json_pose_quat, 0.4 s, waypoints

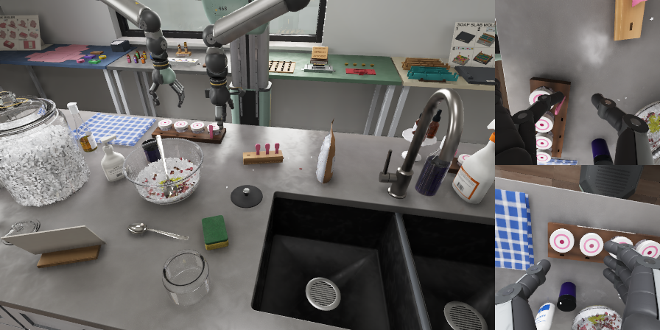R 398 -244 1057, 0 0 -100, -22 98 0, 78, tips 0 -50 145, 23 46 147, 0 46 147, -23 47 147. L 476 10 1029, 1 1 -100, 100 9 1, 40, tips 0 30 145, 23 -102 129, 0 -28 146, -23 -102 130. Base. Camera 1437 333 1597, -77 -18 -62, -21 98 -3
{"right": {"position": [0.398, -0.244, 1.057], "rotation": [0.001, -0.112, 0.994, 0.001], "gripper": 0.078, "thumb": [0.000, -0.050, 0.145], "index": [0.023, 0.046, 0.147], "middle": [0.000, 0.046, 0.147], "ring": [-0.023, 0.047, 0.147]}, "left": {"position": [0.476, 0.010, 1.029], "rotation": [0.001, -0.675, -0.737, -0.007], "gripper": 0.040, "thumb": [0.000, 0.030, 0.145], "index": [0.023, -0.102, 0.129], "middle": [0.000, -0.028, 0.146], "ring": [-0.023, -0.102, 0.130]}, "base": [0.000, 0.000, 0.000]}

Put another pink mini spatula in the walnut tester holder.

{"right": {"position": [0.398, -0.243, 1.057], "thumb": [0.000, -0.049, 0.145], "middle": [0.000, 0.047, 0.147], "ring": [-0.023, 0.046, 0.147]}, "left": {"position": [0.544, 0.155, 1.051], "rotation": [0.006, -0.609, -0.793, -0.004], "ring": [-0.023, -0.104, 0.128]}}
